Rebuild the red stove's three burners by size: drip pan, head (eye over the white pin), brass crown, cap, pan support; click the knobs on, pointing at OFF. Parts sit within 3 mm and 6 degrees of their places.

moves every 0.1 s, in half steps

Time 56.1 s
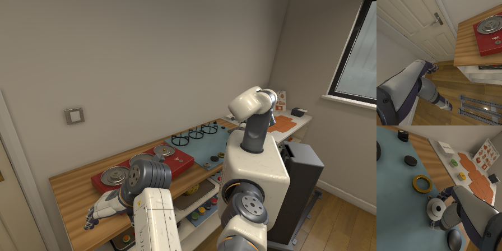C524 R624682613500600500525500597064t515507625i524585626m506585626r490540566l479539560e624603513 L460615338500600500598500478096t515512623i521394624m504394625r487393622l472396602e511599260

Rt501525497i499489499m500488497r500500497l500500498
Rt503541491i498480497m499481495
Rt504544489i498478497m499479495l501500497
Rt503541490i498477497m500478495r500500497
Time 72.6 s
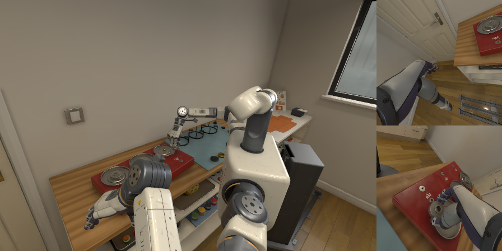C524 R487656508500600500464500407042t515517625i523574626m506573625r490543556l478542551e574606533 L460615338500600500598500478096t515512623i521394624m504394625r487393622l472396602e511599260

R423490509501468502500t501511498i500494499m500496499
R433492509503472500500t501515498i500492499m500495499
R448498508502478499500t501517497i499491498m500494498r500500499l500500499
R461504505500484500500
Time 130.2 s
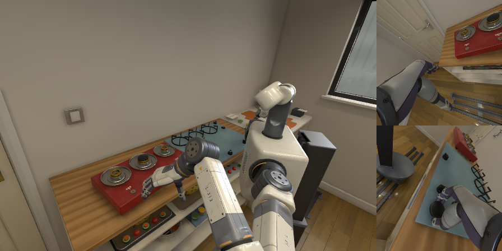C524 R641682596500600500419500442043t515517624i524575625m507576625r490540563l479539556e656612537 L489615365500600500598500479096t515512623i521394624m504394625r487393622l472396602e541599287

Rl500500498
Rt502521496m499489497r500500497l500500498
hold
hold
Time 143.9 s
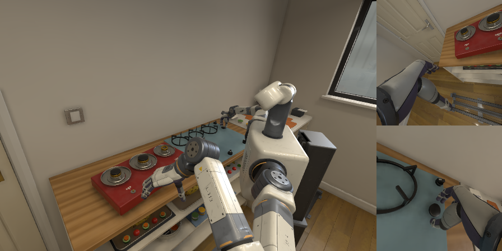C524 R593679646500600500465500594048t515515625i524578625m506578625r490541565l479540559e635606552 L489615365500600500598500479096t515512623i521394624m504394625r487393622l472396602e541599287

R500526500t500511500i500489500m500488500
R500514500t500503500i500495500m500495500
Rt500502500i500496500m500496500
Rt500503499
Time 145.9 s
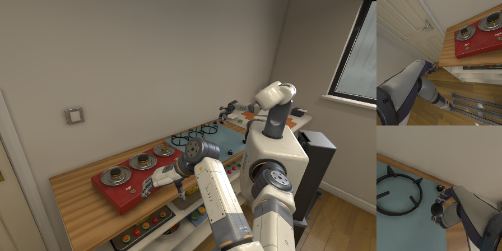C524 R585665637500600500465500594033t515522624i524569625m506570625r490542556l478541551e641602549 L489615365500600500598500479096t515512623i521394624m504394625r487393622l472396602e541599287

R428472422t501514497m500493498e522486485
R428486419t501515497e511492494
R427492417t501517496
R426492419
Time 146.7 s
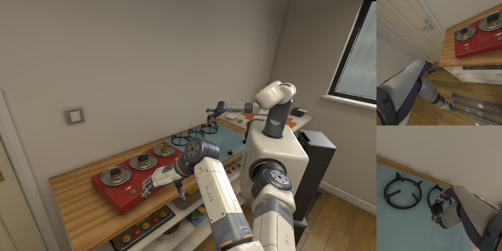C524 R554660602500600500465500594033t515522624i524569625m506570625r489543556l478541551e641599549 L489615365500600500598500479096t515512623i521394624m504394625r487393622l472396602e541598287

R428492419
R426492419t502517496m500492497
R426492419
R427492417
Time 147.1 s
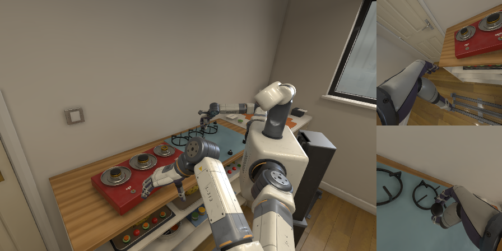C524 R538658585500600500465500594033t515522624i524569625m506570625r489543556l478541551e632602553 L489615365500600500598500479096t515512623i521394624m504394625r487393622l472396602e541599287

R427490417i499491498
R426492416t502518496m500491497
R424492417
R426492419
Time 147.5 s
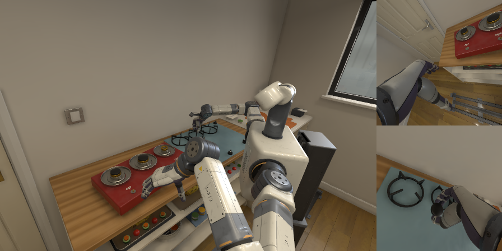C524 R522656568500600500465500594033t516522624i524569625m506570625r489543556l478541551e616604558 L489615365500600500598500479096t515512623i521394624m504394625r487393622l472396602e541599287

R426492419
R428492419
R427492417
R424490417t501517496m500492497e392504496
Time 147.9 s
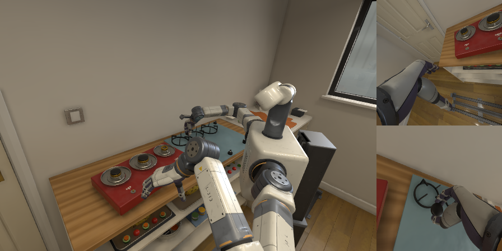C524 R507655550500600500465500594033t516522624i524569625m506570625r489543556l478541551e595608560 L489615365500600500598500479096t515512623i521394624m504394625r487393622l472396602e541599287

R426492419e393502487
R427490417
R427492417
R427490417
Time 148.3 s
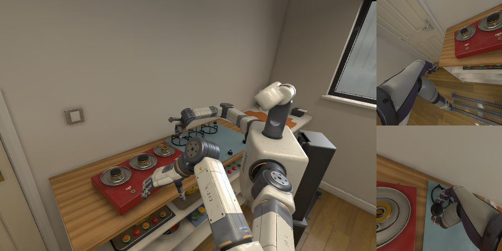C524 R491653533500600500465500594033t515522624i524569625m506570625r489543556l478541551e572609556 L489615365500600500598500479096t515512623i521394624m504394625r487393622l472396602e540599287

R428490419t502518496
R430492421e407498453
R435494427e416496452
R442496433e426496451
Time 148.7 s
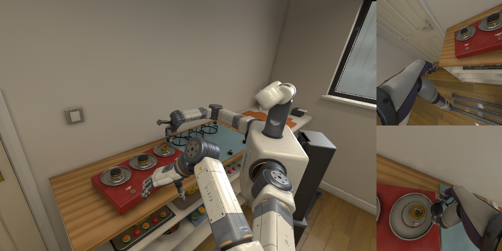C524 R476651517500600500465500594033t516522624i524569625m506570625r489543556l478541551e552609547 L489615365500600500598500479096t515512623i521394624m504394625r487393622l472396602e541599287

R455502449
R465504462
R481514479
R495518494
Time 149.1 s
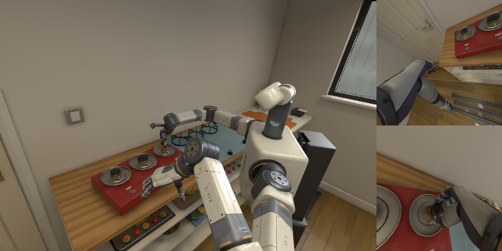C524 R470653510500600500465500594033t516522624i524569625m506570625r489543556l478541551e543610540 L489615365500600500598500479096t515512623i521394624m504394625r487393622l472396602e540599287

R501518502
R501516502
hold
hold
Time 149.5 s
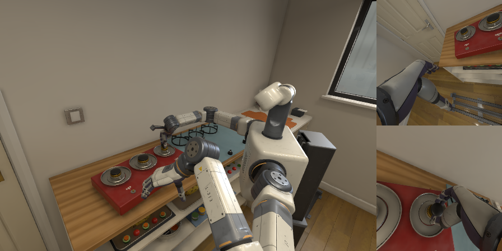C524 R470656510500600500465500594033t516522624i524569625m506570625r489543556l478541551e543611540 L489615365500600500598500479096t515512623i521394624m504394625r487393622l472396602e540599287

R500500500
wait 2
R501502502
R503506500
R503508500
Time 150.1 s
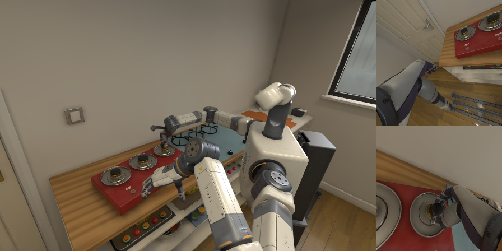C524 R470657510500600500465500594033t516522624i524569625m506570625r489543556l478541551e543612540 L489615365500600500598500479096t515512623i521394624m504394625r487393622l472396602e540599287

R500508500
R500510500
R500512500
R500510500
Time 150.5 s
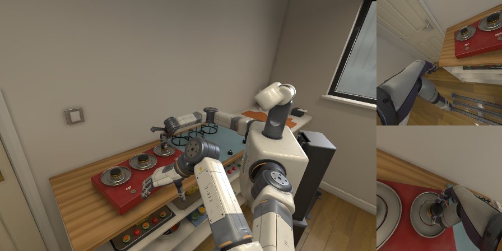C524 R470659510500600500465500594033t516521624i524569625m506569624r489543556l478541551e543613540 L489615365500600500598500479096t515512623i521394624m504394625r487393622l472396602e540599287

R498508501
Rt501521495i498490497m499491498
Rt501522494i498489497
hold
hold
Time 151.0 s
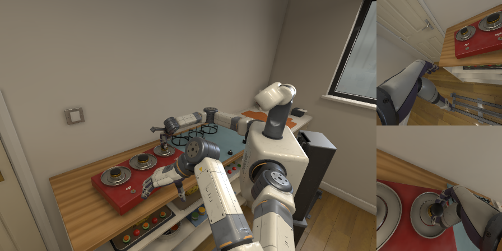C524 R470659510500600500465500594032t516522624i524569625m505569624r489543556l478541551e543613540 L489615365500600500598500479096t515512623i521394624m504394625r487393622l472396602e540599287

R500506500t501517496i499492498m500494499
Rt500506499i500497499m500498499
R500504500t500499500i500501500m500501500
R501502502t500497500i500503500m500503500
R505486506t500496500i500505500m500505501
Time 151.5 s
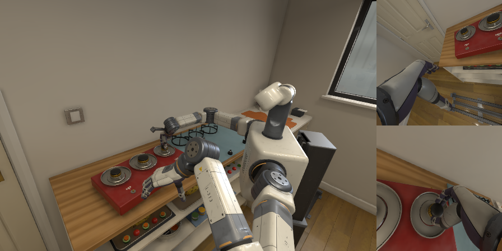C524 R470659510500600500465500594037t516518624i524571625m505570624r489543556l478541551e543613540 L489615365500600500598500479096t515512623i521394624m504394625r487393622l472396602e540599287

R514468514500502500500t500493500i500510500m500510501r500500503l500499502
R533462538500504500500t500495500i500508500m501508501r500499504l501498505
R552472563501506502500t500498500r501498507l500499504e557480544
R566486583503508500500r500499504
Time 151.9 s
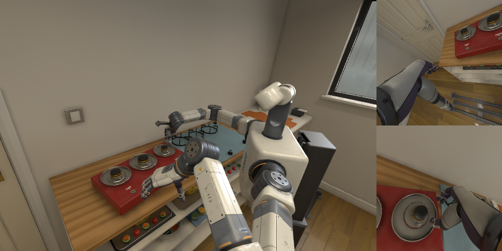C524 R478652520499600501468499595051t516514624i524579625m506579625r490541561l478540555e550610546 L489615365500600500598500479096t515512623i521394624m504394625r487393622l472396602e540599287

R571500587502508499500r500501503l501499503
R571508587502508499500t499500500r500500502
R570510585503508500500r500500502l501499503
R570508585503508500500
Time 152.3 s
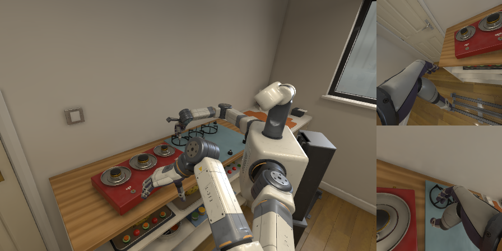C524 R493653538499600502473498596051t515514624i524580625m506579625r490541564l479539558e569609555 L489615365500600500598500479096t515512623i521394624m504394625r487393622l472396602e541599287

R571508587503508500500r500500502
R571510587502508499500r500499501l500500501
R570510585502508499500r500499501
R570508585503508500500
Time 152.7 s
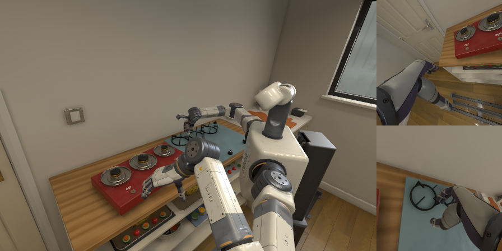C524 R508655556500600504479496598051t515514624i524580625m506579625r490540566l479539559e589609560 L489615365500600500598500479096t515512623i521394624m504394625r487393622l472396602e541599287

R571508587503508500500
R571508587503508500500
R570508585503510500500
R570508585503510500500
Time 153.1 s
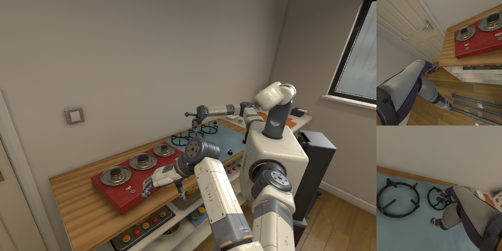C524 R524657575500600505485495599051t515514624i524580625m506579625r490540566l479539559e608606560 L489615365500600500598500479096t515512623i521394624m504394625r487393622l472396602e541599287

R570510585503508500500
R570510585503508500500
R571508587503508500500e560490486
R570508585503508500500e554492485
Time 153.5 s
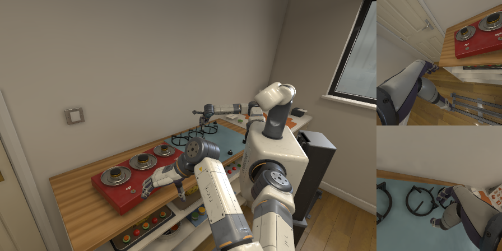C524 R539659593500600507491493599051t515514624i524580625m506579625r490540566l479539559e622603557 L489615365500600500598500479096t515512623i521394624m504394625r487393622l472396602e541599287

R570508585503508500500e544494485
R567510585503508500500e542492485
R570510585504508502500e533496487
R570508585504508502500
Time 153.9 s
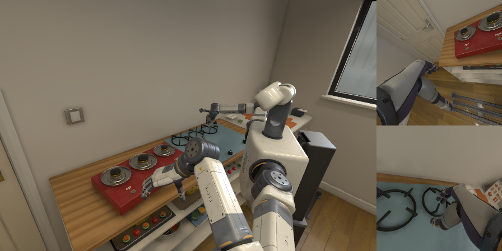C524 R554661611500600509497491600051t515514624i524580625m506579625r490540566l479539559e631601554 L489615365500600500598500479096t515512623i521394624m504394625r487393622l472396602e541599287

R570508585503508500500
R568512584503508500500
R564514577503508500500
R549518558503506500500
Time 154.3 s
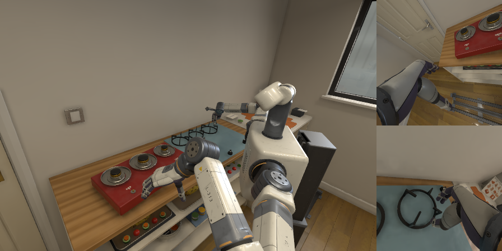C524 R568664628500599510503490599051t515514624i524580625m506579625r490540566l479539559e634600552 L489615365500600500598500479096t515512623i521394624m504394625r487393622l472396602e541599287

R528520536
R514514517
hold
hold
hold
